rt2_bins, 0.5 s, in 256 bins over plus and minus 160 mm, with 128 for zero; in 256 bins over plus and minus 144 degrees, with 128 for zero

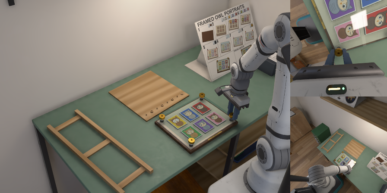R 357 -132 53, 0 0 -100, 98 -21 0, 25. Base. Camera -319 810 1032, 63 -46 -63, -58 -81 0

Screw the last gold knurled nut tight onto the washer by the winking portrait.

0 128 128 128 128 128 71 226 128 128 128
